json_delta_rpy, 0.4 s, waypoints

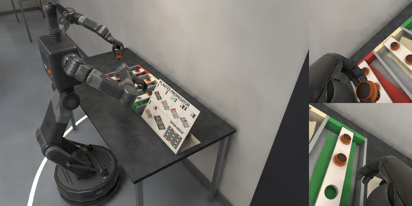R 439 -160 139, 1 0 -100, 97 -26 1, 52, tips 15 14 124, 24 80 125, 6 81 125, -10 41 66, -21 39 60. L 465 189 273, 0 0 -100, -99 12 0, 30, tips 15 -22 124, 24 -67 125, 6 -67 125, -10 -43 56, -22 -42 51. Base. Camera -318 -1524 1157, 44 68 -59, 84 -54 1

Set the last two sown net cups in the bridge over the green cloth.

{"right": {"position": {"x": -81.3, "y": -88.7, "z": 9.1}, "rotation": {"roll": 0.1, "pitch": 0.3, "yaw": -10.8}, "thumb": {"thumb_x": -0.2, "thumb_y": 0.0, "thumb_z": 0.0}, "index": {"index_x": 0.0, "index_y": -0.3, "index_z": 0.0}, "middle": {"middle_x": 0.0, "middle_y": -0.4, "middle_z": 0.0}, "ring": {"ring_x": 0.0, "ring_y": 0.1, "ring_z": -0.7}, "little": {"little_x": 0.2, "little_y": -0.1, "little_z": 0.0}}, "left": {"position": {"x": -5.2, "y": -122.2, "z": -65.1}, "rotation": {"roll": -0.2, "pitch": -0.4, "yaw": -10.4}, "grip": 0.16, "thumb": {"thumb_x": 0.6, "thumb_y": -7.5, "thumb_z": -1.2}, "index": {"index_x": -0.3, "index_y": 1.7, "index_z": -0.4}, "middle": {"middle_x": -0.1, "middle_y": 6.6, "middle_z": -2.3}, "ring": {"ring_x": -0.5, "ring_y": 0.5, "ring_z": 0.6}, "little": {"little_x": 0.4, "little_y": 0.0, "little_z": 0.0}}, "base": {"forward": 0.0, "left": 0.1, "turn_left": 0.0}}
